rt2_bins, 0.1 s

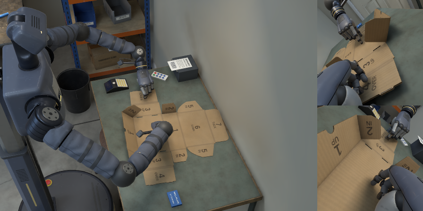R 509 -73 16, 1 1 -100, 6 100 1, 55, tips 14 -2 124, 14 92 125, 6 44 73, -9 41 65, -21 40 59. L 517 228 4, 1 -22 -97, 0 97 -22, 28, tips 16 -17 107, 16 -78 108, 6 -44 74, -10 -40 66, -22 -39 59. Base. Camera 222 -1228 1543, 17 66 -74, 97 -25 0

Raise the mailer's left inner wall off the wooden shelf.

0 128 128 128 128 128 128 117 128 128 128 128 128 128 128 128 128 128 128 128 128 128 128 128 124 128 128 128 128 178 128 128 128 128 128 128 128 128 128 128 128 128 128 128 128 128 128 128
